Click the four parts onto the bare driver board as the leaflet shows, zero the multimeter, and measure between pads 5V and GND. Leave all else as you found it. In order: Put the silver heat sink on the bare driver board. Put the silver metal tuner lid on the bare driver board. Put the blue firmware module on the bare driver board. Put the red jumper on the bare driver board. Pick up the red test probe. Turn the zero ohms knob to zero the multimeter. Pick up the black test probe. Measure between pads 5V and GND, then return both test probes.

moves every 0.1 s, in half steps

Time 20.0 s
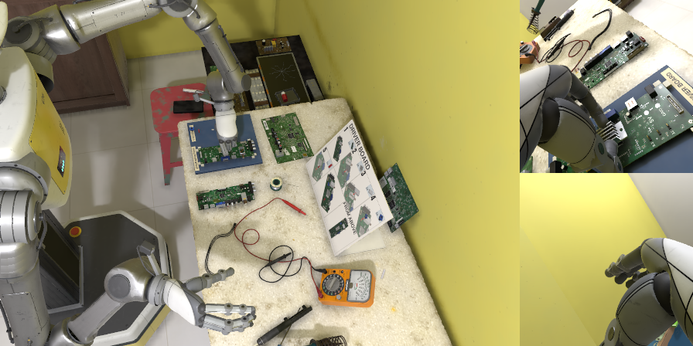C557 R496725323593518531536464414104t509490633i525612635m507613635r489613631e379782303 L478814478500600498479502598008t517465622i518432623m507451567r489454560e448684508

Lt498493498
Lt498493498
Lt498493498
Lt498493498
Lt498493498
L498500500t498493498
L498504500t498493498
L498508500498498498500t498493498
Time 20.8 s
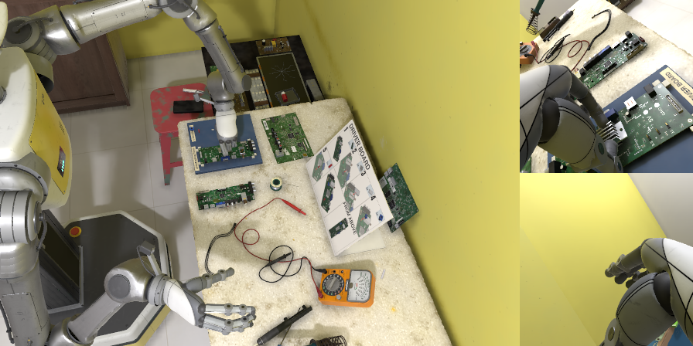C557 R496725323593518531536464414104t509490633i525612635m507613635r489613631e379782303 L478814478500600498479502598008t517465622i518432623m507451567r489454560e448684508

L498508500t498493498
L498506500t498493498
Lt498493498
Lt498493498
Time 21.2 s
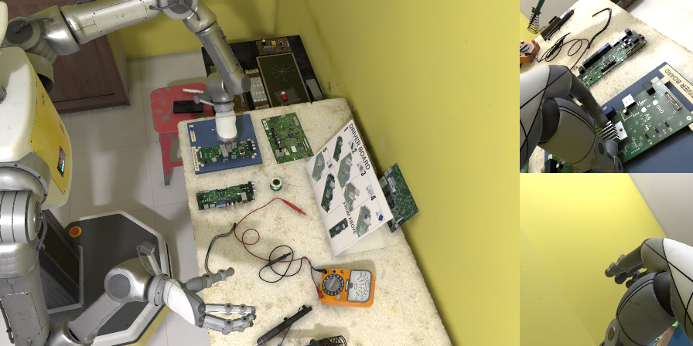C557 R496725323593518531536464414104t509490633i525612635m507613635r489613631e379782303 L478816478501600497479503598008t517465622i518432623m507451567r489454560e448686509

Lt498493498
Lt498493498
Lt498493498
Lt499496499i501504499
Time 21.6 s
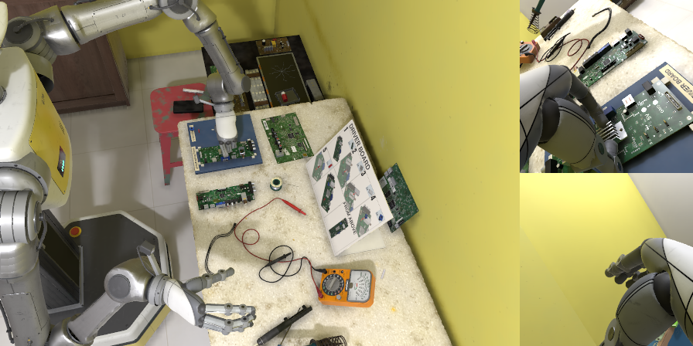C557 R496725323593518531536464414104t509490633i525612635m507613635r489613631e379782303 L478816477501600497479503598008t517465622i518432623m507451567r489454560e448686509

Lt500499500i500501500
Lt500501500i500499500
hold
Lt500501500i500499500
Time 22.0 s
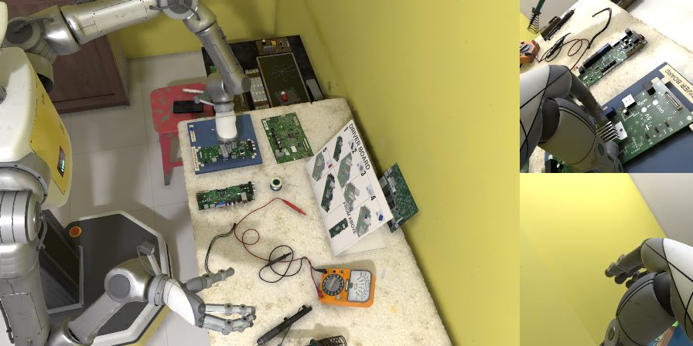C557 R496725323593518531536464414104t509490633i525612635m507613635r489613631e379782303 L478816477501600497479503598010t517467623i518430624m507451567r489454560e448686509

Lt500501500i500499500
Lt500502500i500498500
hold
Lt500502500i500500499m500501504r500501504
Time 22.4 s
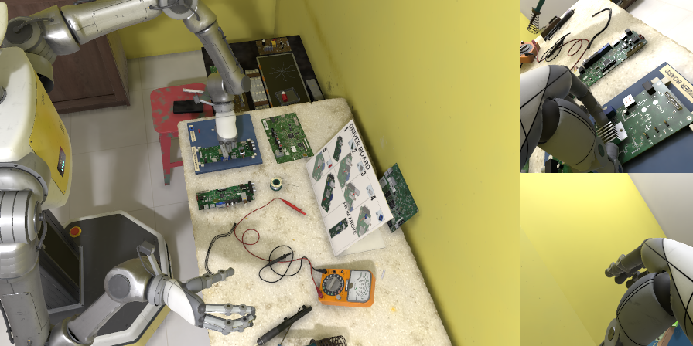C557 R496725323593518531536464414104t509490633i525612635m507613635r489613631e379782303 L478816477501600497479503598013t516469623i518428624m507451568r489454560e448686509

Lm500501505r500502504
L498494502i500501500m500501505r500502505
L498486502m500501506r500501505
L498484500m500501506r500501505
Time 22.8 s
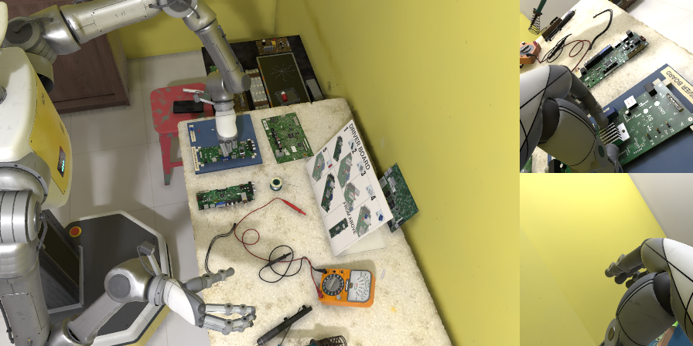C557 R496725323593518531536464414104t509490633i525612635m507613635r489613631e379782303 L478814478501600497479503598012t516470623i518429623m507453575r489456567e448685509

L498486500m500500505r500501504
L498490500m500500503r500500503
Lm500500502r500500502
hold
hold
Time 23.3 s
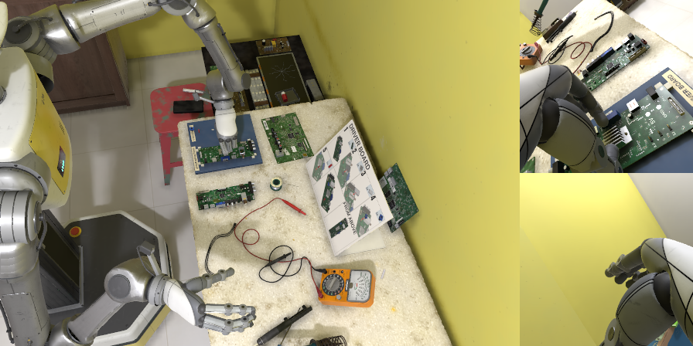C557 R496725323593518531536464414104t509490633i525612635m507613635r489613631e379782304 L478813478501600497479503598012t516470623i518429623m507453580r489457571e448683509

L500498500502500500500t501496499i500503500
L500496500504500502500t501494499i500504500
L498496498504500502500i500505500
L498498498504500502500t501496500i501505500
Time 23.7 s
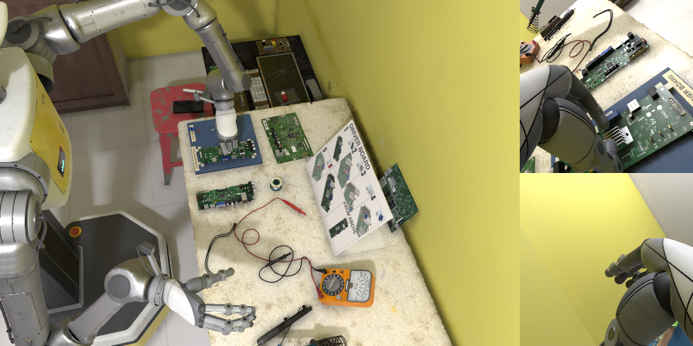C557 R496725323593518531536464414104t509490633i525612635m507613635r489613631e379782304 L478812477500600499479501598005t517464622i518434624m507453580r489457571e448682507

L498500500t501496500i501505500
L498502502t501496500i501505500
L498506502t500498500i500502499
L498510502t500496499i500505498m500500497r500500498
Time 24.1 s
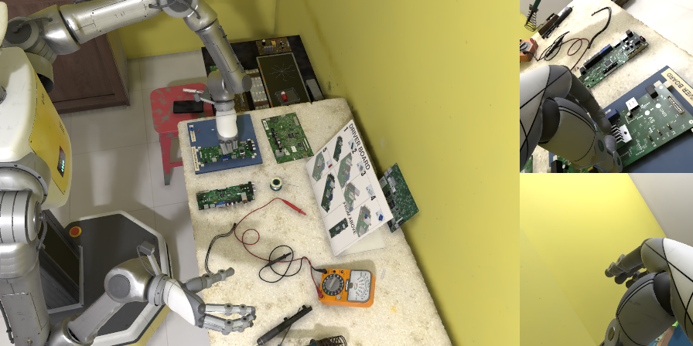C557 R496725323593518531536464414104t509490633i525612635m507613635r489613631e379782303 L478813478499600500479500598000t518460622i519438623m507453580r489457571e449682506

L498514502t500501500i499500500m500500501r500500501
L496516502t500498500i500502500m499500500r501500500
L496518504t500496499i500503499m500500498r500499497
L498518504t500495499i500504499r500500497
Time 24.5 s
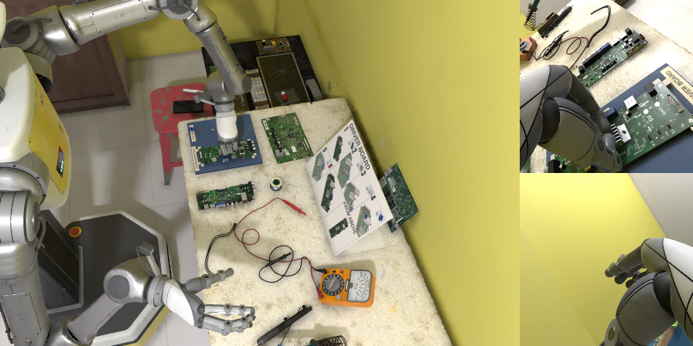C557 R496725323593518531536464414104t509490633i525612635m507613635r489613631e379782304 L478815478500600500478500598000t518458620i520442620m507453577r489456569e449684507

Lt500496500m500500497r500500497
L496512502t500497501i500501501m500500498r500500497
L498502500t499500501i499498502m500500499r500500499
L500490500t499506502i499492503m500500502r500500503
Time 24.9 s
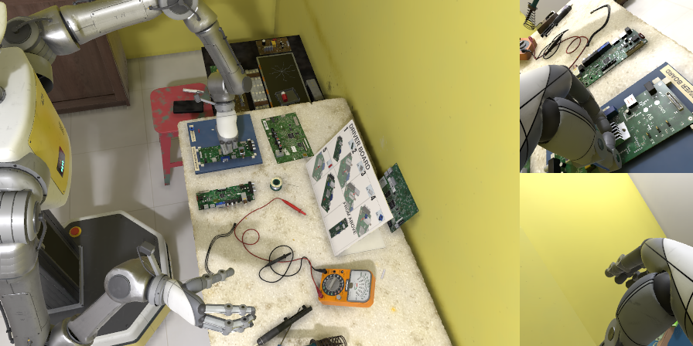C557 R496725323593519531536464414104t509490633i525612635m507613635r489613631e379782304 L478814478499600500479500598000t519457620i520443621m507453575r489456566e449684506

L504474504t498510502i498488503m500501504r500500505
L508460508r500500504
L508462508m500500502
L508474506m500499501
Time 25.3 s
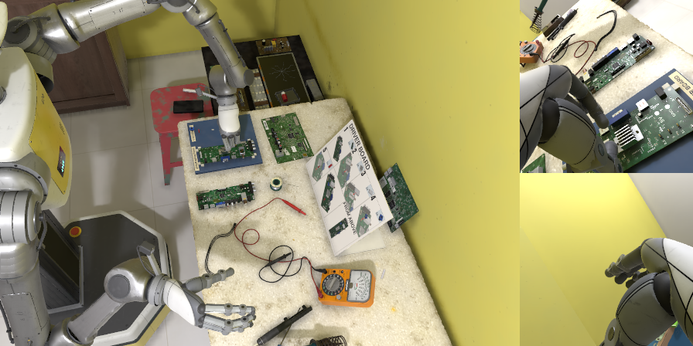C557 R496725323593518531536464414104t509490633i525612635m507613635r489613631e379782303 L480807479500600500479500598008t517467622i518431623m507454579r489456571e448678506

L504488504
hold
hold
hold
L498498504500494500500t499504500i499496500
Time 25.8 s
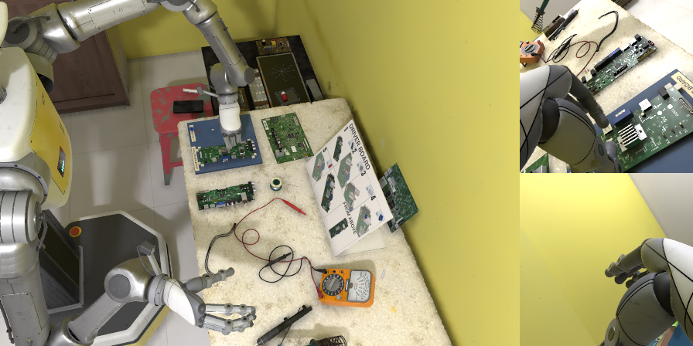C557 R496725323593518531536464414104t509490633i525612635m507613635r489613631e379782303 L481807480500600500479500598009t517467622i518431624m507453580r489456571e448677506

L496498508500488500500t499505500
L495500514500480498500
L493500518500472498500i500499500
L493498522500466500500
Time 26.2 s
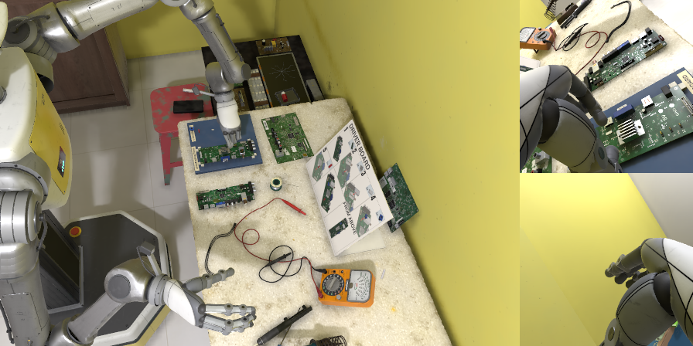C557 R496725323593518531536464414104t509490633i525612635m507613635r489613631e379782303 L480807482500600500464500593015t516472622i517427624m507453580r489456571e446677511

L493498522500464500500
L493500522500464500500
L491500522500466500500
L493500522500466498500
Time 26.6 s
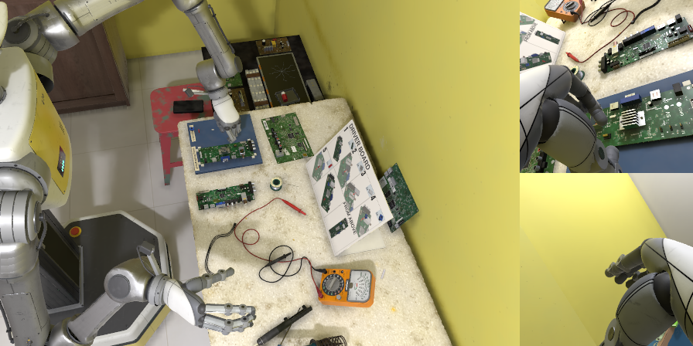C557 R496725323593518531536464414104t509490633i525612635m507613635r489613631e379782303 L479807487499600500441499580016t516472622i518427624m507453580r489456571e440677521

L493500522500464498500
L491500522498464500500
L493498522498464498500
L493498520500464498500
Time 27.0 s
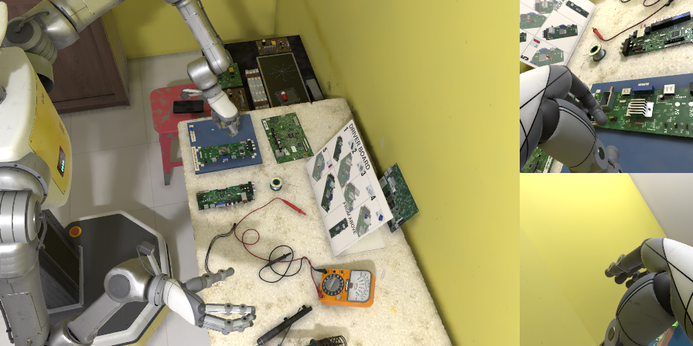C557 R496725323593518531536464414104t509490633i525612635m507613635r489613631e379782303 L478807492500600500421500561016t516472622i518427624m507453580r489456571e429681534

L491500522500464500500
L491500522500466500500
L493500522500466498500
L493498524500464498500
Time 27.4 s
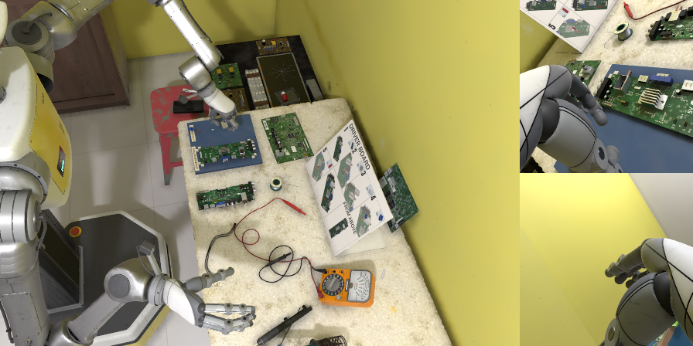C557 R496725324593518531536464414104t509490633i525612635m507613635r489613631e379782303 L476807497499600500408499538016t516472622i518427624m507453580r489456571e411695549

L493498524500464498500
L495498520500464498500
L495500520500464498500
L493500520500464498500
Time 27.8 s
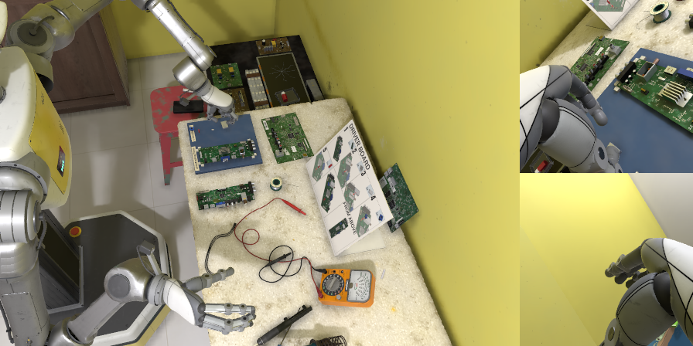C557 R496725324593518531536464414104t509490633i525612635m507613635r489613631e379782303 L475807502499600500401499511016t516472622i518427624m507453580r489456571e401704554

L493500520502464498500
L493498520502464498500
L495498520502466500500
L495500518500468500500
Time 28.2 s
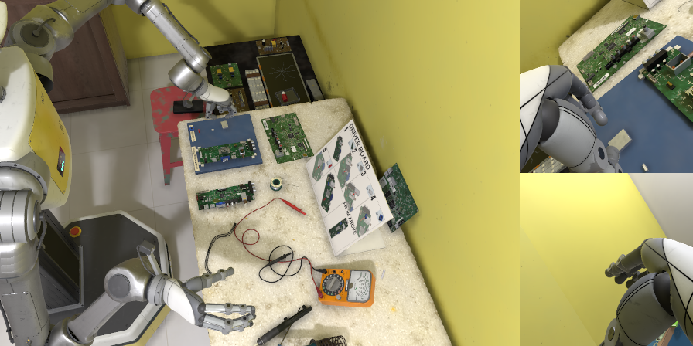C557 R496725324593518531536464414104t509490633i525612635m507613635r489613631e379782303 L474807507500600500401500484016t516472622i518427624m507453580r489456571e397708555

L493502516500470500500
L495500512502476500500
L496498508502484500500
hold
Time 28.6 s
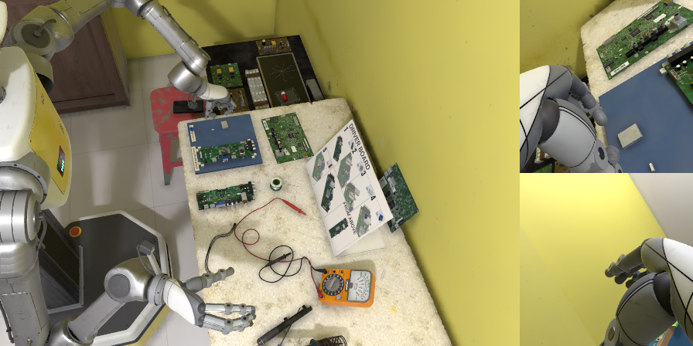C557 R496725324593518531536464414104t509490633i525612635m507613635r489613631e379782304 L473808510500600500406500466016t516472622i518427624m507453580r489456571e396710554

hold
hold
L502506496
L504516494
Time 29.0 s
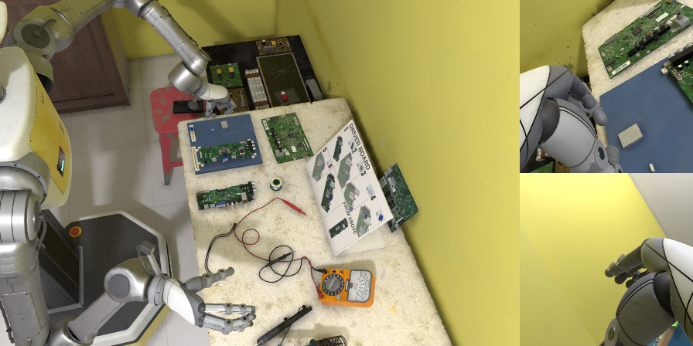C557 R496725324593518531536464414104t509490633i525612635m507613635r489613631e379782304 L473808510500600500406500466016t516472622i518427624m507453580r489456571e397711554

L510528492500502500500
L514534491
L512536491500502498500
L508532494500502498500
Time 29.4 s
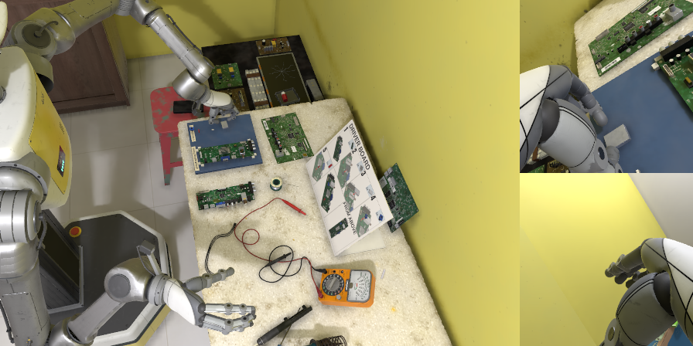C557 R496725324593519531536464414104t509490633i525612635m507613635r489613631e379782303 L476816508500600500406500467016t516472622i518427624m507453580r489456571e400716552

L502522496
L500510498
L500504500
L498500500
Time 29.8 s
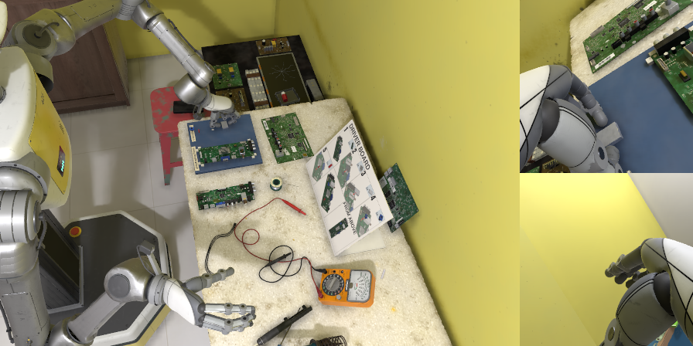C557 R496725323593518531536464414104t509490633i525612635m507613635r489613631e379782304 L476819508500600500406500467015t516472622i518428623m507453580r489456571e400719551

hold
Lt500498500i500501500
Lt501495500i501504500
hold
Lt501495500i500504500
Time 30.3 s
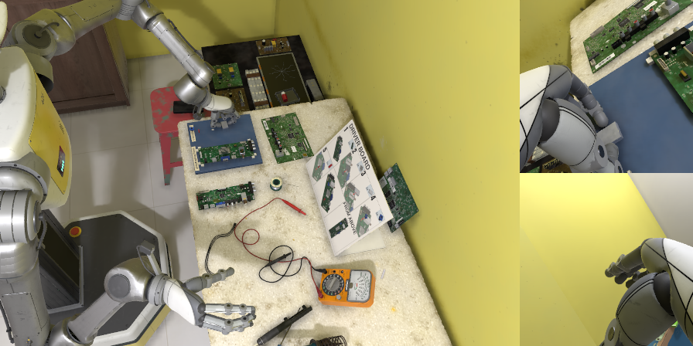C557 R496725323593518531536464414104t509490633i525612635m507613635r489613631e379782304 L476819508500600500406500467010t517468622i518430623m507453580r489456571e400719551

Lt501495500i500504500
Lt501495500i500504500
Lt500501500i500502500
Lt500498499i500503499r500500499
Lt500497499m500500497r500500497
